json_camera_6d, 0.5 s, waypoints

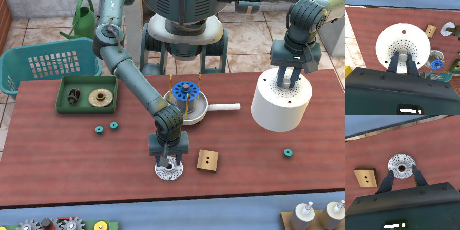R -13 142 1173, -2 62 78, -100 7 -7, 49. L 296 -87 1006, 0 63 78, -99 -10 8, 21. Base. Camera 1053, 1 -62 -78
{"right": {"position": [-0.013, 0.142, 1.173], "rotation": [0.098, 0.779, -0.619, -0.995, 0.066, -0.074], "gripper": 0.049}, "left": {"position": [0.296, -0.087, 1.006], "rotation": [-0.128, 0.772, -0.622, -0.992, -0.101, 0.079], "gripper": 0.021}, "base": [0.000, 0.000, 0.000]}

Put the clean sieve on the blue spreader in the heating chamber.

{"right": {"position": [-0.011, 0.158, 1.199], "rotation": [0.097, 0.777, -0.622, -0.995, 0.066, -0.074], "gripper": 0.049}, "left": {"position": [0.296, -0.088, 1.006], "rotation": [-0.128, 0.772, -0.622, -0.992, -0.101, 0.079], "gripper": 0.015}, "base": [0.000, 0.000, 0.000]}
